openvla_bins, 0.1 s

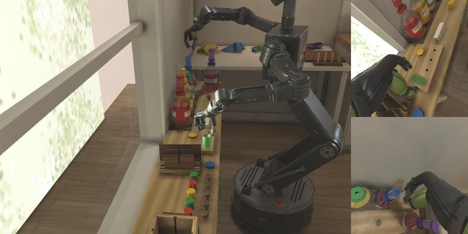R 93 -430 1979, 5 90 43, -83 -20 52, 15, tips 15 31 125, 25 61 126, 6 61 125, -10 42 56, -22 42 51. L 141 61 1487, 3 89 45, 66 32 -68, 55, tips 15 -12 125, 24 -82 125, 6 -82 125, -10 -40 66, -21 -40 59. Base. Camera 825, -4 -90 -44

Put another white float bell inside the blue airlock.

123 130 127 128 128 128 1 128 128 128 128 128 128 128 128 128 128 128 128 128 128 128 128 128 128 128 128 128 147 128 128 128 128 128 128 128 128 128 128 128 128 128 128 128 128 128 128
